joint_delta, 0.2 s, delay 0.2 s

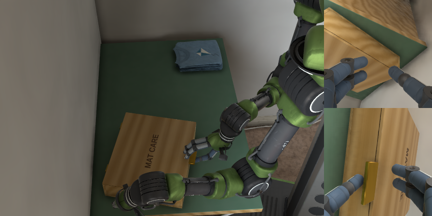R joints -62 -3 108 -9 -93 35, 378 160 94, 74 36 -57, 51 25 82, 41, tips 0 -29 145, 12 28 147, -12 29 147. L joints 37 11 109 22 -85 -164, 517 421 174, 18 -45 -87, 80 58 -14, 30, tips 0 24 146, 12 -23 147, -12 -23 147. Torso joints 620. Base. Camera 228 1028 1349, 19 -64 -75, -96 -27 -1

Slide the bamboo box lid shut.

R424447576485465568501t500500500i500500500m500500500 L500500500500500500501t500500500i500500500m500500500
